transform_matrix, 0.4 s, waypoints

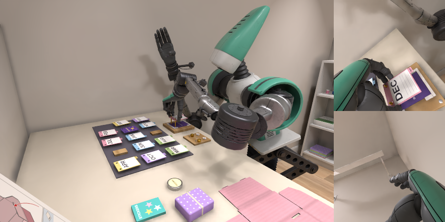R 450 -113 394, 27 88 39, 20 -45 87, 96, tips 15 -12 123, 21 106 124, 4 106 125, -13 107 122, -28 104 102. L 425 -33 55, 1 -2 -100, -36 93 -2, 53, tips 15 -13 125, 24 -81 125, 6 -81 125, -10 -41 61, -21 -40 55. Base. Camera 578 820 362, -13 -94 -31, -99 14 -1
right matrix: -0.941 0.200 0.273 0.450 0.161 -0.447 0.880 -0.113 0.298 0.872 0.388 0.394; gripper: 0.096; thumb: 0.015 -0.012 0.123; index: 0.021 0.106 0.124; middle: 0.004 0.106 0.125; ring: -0.013 0.107 0.122; little: -0.028 0.104 0.102
left matrix: -0.934 -0.357 0.008 0.425 -0.357 0.934 -0.021 -0.033 0.000 -0.023 -1.000 0.055; gripper: 0.053; thumb: 0.015 -0.013 0.125; index: 0.024 -0.081 0.125; middle: 0.006 -0.081 0.125; ring: -0.010 -0.041 0.061; little: -0.021 -0.040 0.055
base: 0.000 0.000 0.000

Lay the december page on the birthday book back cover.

left matrix: -0.931 -0.354 0.089 0.425 -0.354 0.935 0.013 -0.034 -0.088 -0.020 -0.996 0.033; gripper: 0.039; thumb: 0.016 -0.016 0.124; index: 0.024 -0.079 0.125; middle: 0.006 -0.080 0.125; little: -0.021 -0.040 0.056
